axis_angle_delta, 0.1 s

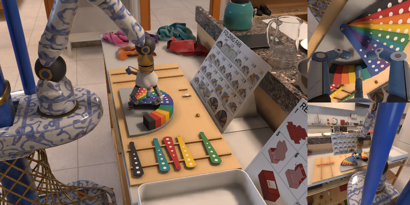R 412 -22 864, 2 8 -100, 97 22 4, 40, tips 0 -28 132, 25 14 132, -24 14 133. Base. Camera 216 -1170 1573, 16 84 -52, 98 -20 -2

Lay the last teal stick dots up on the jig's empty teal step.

position: -0.2 -4.0 1.8; rotation: -0.03 0.12 -0.99 11.6; gripper: 4.1; thumb: 0.0 0.0 0.0; index: 0.0 0.0 0.0; middle: 0.0 0.0 0.0
base: 0.0 0.0 0.0
